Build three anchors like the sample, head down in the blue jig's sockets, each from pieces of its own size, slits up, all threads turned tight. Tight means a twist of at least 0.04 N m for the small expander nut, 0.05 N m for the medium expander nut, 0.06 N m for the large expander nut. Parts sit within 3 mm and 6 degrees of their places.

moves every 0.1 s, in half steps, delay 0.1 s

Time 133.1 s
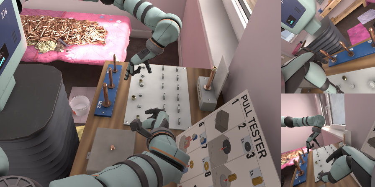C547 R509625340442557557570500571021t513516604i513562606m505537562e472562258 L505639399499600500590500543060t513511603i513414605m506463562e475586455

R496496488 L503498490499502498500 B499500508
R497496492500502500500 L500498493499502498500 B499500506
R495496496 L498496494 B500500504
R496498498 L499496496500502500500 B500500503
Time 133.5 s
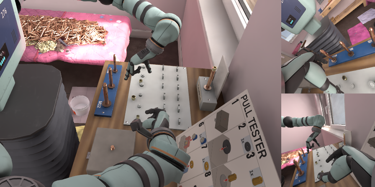C547 R509625340442557557570500572021t513516604i513562606m505537562e472562258 L505639400500600500590500543060t513511603i513414605m506463562e474586455

R499498498
L498498501
hold
hold
hold
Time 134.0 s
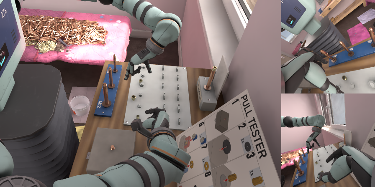C547 R509625340441557557570500572021t513516604i513562606m505537562e472562258 L505639400500600500590500543060t513511603i513414605m506463562e474586455

hold
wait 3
L496508498500492500500t500491501i500505500
L492520496500482500500t500485501i500510500
L490536493500468500500t500485501i500510500
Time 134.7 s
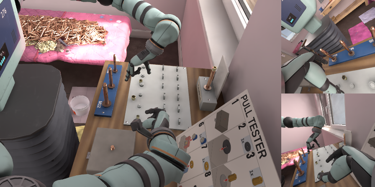C547 R509625340441557557570500572021t513516604i513562606m505537562e472562258 L505641399500600500587500549049t513503604i513420607m506463562e473589455

L489550491500458500500t500487500
L487558489499452498500t500487500i500507499
L487556489499454498500t500487500i500511500
L490542493500464500500t500490500i500512500
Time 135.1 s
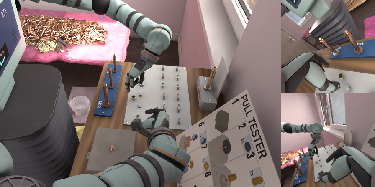C547 R509625340441557557570500572021t513516604i513562606m505537562e472562258 L503654396500600500566500575027t513487604i513431605m506463562e466601459

L492526496500476500500t500499500i500502500
L493512497499488498500t500495499i500505499m500500498
Lt500499500i500504500m499500500
L498496501t500499500i500504500
